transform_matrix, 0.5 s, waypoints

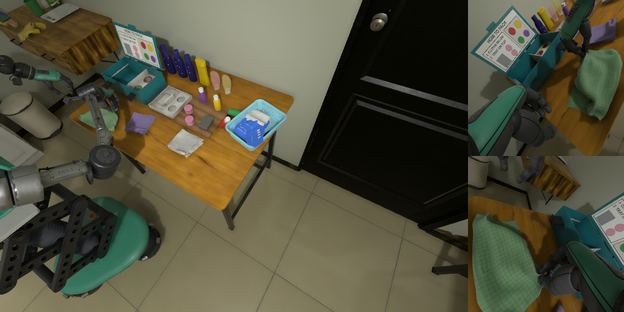R 567 62 772, 0 0 -100, 67 74 0, 0, tips 15 39 125, 22 51 126, 3 47 125, -13 47 122, -28 49 109. L 519 286 832, 0 1 -100, -86 51 0, 23, tips 15 -28 125, 21 -66 126, 4 -65 126, -12 -67 121, -27 -69 109. Base. Camera 230 -888 1528, 42 30 -86, 48 -87 -7
right matrix: -0.741 0.672 0.004 0.567 0.672 0.741 0.002 0.062 -0.002 0.004 -1.000 0.772; gripper: 0.000; thumb: 0.015 0.039 0.125; index: 0.022 0.051 0.126; middle: 0.003 0.047 0.125; ring: -0.013 0.047 0.122; little: -0.028 0.049 0.109
left matrix: -0.505 -0.863 0.004 0.519 -0.863 0.505 0.010 0.286 -0.011 0.002 -1.000 0.832; gripper: 0.023; thumb: 0.015 -0.028 0.125; index: 0.021 -0.066 0.126; middle: 0.004 -0.065 0.126; ring: -0.012 -0.067 0.121; little: -0.027 -0.069 0.109
base: 0.000 0.000 0.000

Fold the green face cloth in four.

right matrix: -0.712 0.703 0.001 0.582 0.703 0.712 0.006 0.027 0.003 0.005 -1.000 0.785; thumb: 0.020 0.075 0.105; index: 0.019 0.030 0.115; middle: 0.005 0.037 0.119
left matrix: -0.505 -0.863 0.004 0.519 -0.863 0.505 0.011 0.285 -0.011 0.002 -1.000 0.832; gripper: 0.022; index: 0.021 -0.065 0.126; middle: 0.004 -0.066 0.126; ring: -0.013 -0.067 0.122
base: 0.000 0.001 0.000
